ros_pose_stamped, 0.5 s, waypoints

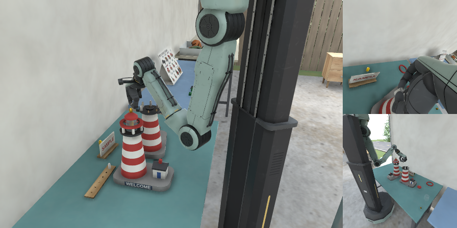R 287 -420 299, 1 -4 -100, 9 -100 4, 1, tips 22 40 128, 25 67 131, 8 53 78, -13 51 69. Base. Camera 475 758 810, -28 -86 -42, -95 30 1
pose: {position: {x: 0.2866, y: -0.4199, z: 0.2987}, orientation: {x: 0.999, y: 0.043, z: 0.005, w: 0.018}}
gripper: {position: 0.0007}
thumb: {thumb_x: 0.0220, thumb_y: 0.0403, thumb_z: 0.1285}
index: {index_x: 0.0251, index_y: 0.0667, index_z: 0.1306}
middle: {middle_x: 0.0079, middle_y: 0.0535, middle_z: 0.0779}
ring: {ring_x: -0.0132, ring_y: 0.0505, ring_z: 0.0690}
base: {forward: 0.0000, left: 0.0000, turn_left: 0.000}

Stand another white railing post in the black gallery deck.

pose: {position: {x: 0.2055, y: -0.4377, z: 0.2828}, orientation: {x: 0.997, y: 0.081, z: 0.004, w: 0.020}}
gripper: {position: 0.0000}
thumb: {thumb_x: 0.0224, thumb_y: 0.0430, thumb_z: 0.1271}
index: {index_x: 0.0256, index_y: 0.0636, index_z: 0.1288}
middle: {middle_x: 0.0079, middle_y: 0.0530, middle_z: 0.0782}
ring: {ring_x: -0.0132, ring_y: 0.0501, ring_z: 0.0698}
